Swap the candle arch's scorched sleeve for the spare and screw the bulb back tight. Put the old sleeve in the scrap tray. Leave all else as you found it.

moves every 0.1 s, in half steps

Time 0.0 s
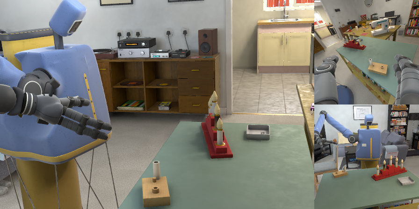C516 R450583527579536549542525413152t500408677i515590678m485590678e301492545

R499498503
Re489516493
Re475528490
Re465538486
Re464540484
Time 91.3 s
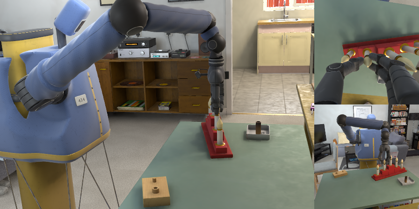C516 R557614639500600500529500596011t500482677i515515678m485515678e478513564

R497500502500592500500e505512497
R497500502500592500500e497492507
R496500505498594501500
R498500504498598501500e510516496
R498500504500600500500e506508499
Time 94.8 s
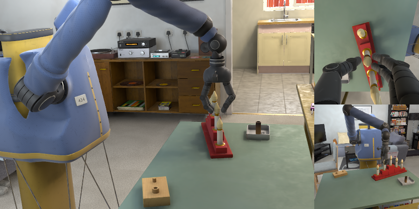C516 R558614639499600500402499522027t500475677i515524678m485524678e466485585

R498498504500392500500
R498498504499392498500
R498498504501392497500
R498496504502392499500e486474542
R497496502500392500500
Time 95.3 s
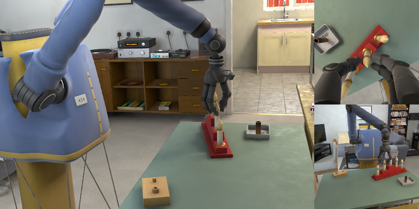C516 R557614640500600500428500431027t500475677i515524678m485524678e462477596

R498496504500412500500
R498498504500454500500
R498498501500486500500
hold
hold
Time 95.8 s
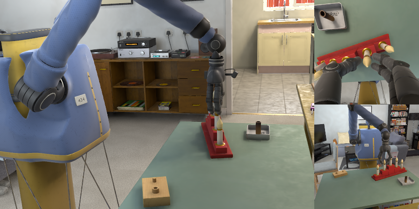C516 R557614640500600500461500408027t500475677i515524678m485524678e460474602

R499498506500506500500t500506500i500493500m500493500
R500498504500510500500i500489500m500489500e511512484
R499498503500512500500t500506500m500494500e512514481
R499498503500514500500t500506500i500495500m500495500
R499498503500526500500t500502499i500499499m500499499
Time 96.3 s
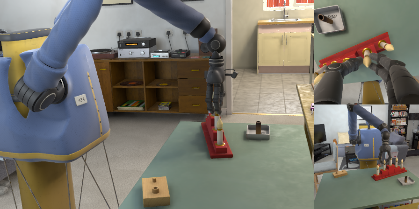C516 R557614640500600500454500411014t500480677i515517679m485517678e461476599

R499498503499542498500t500505497i500497498m500496498
R501500502500568500500t500508496i500493497m500494497
R501498502500592500500t500509496m500493498
R500498500500604500500m500494498e521532461
R500498500498608501500t500508497
